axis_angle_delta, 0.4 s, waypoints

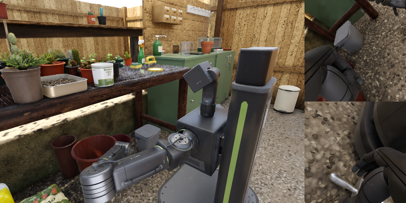R 285 -223 118, 23 -7 -97, -92 30 -24, 49, tips 13 8 104, 18 70 106, 3 70 105, -10 71 102, -23 72 92. L 379 190 370, 14 -1 -99, -43 90 -6, 0, tips 18 -37 68, 14 -40 105, 5 -36 62, -8 -34 56, -19 -32 50. Camera -212 691 1018, 61 -71 -34, -76 -65 -1

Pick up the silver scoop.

right position: -1.4 0.6 -9.7; rotation: 0.30 0.95 -0.01 14.3; thumb: 0.0 0.0 0.0; index: 0.0 0.0 0.0; middle: 0.0 0.0 0.0; ring: 0.0 0.0 0.0; little: 0.0 0.0 0.0
left position: 0.0 0.0 -0.7; thumb: 0.0 0.0 0.0; index: 0.0 0.0 0.0; middle: 0.0 0.0 0.1; ring: 0.0 0.0 0.1; little: 0.0 0.0 0.0
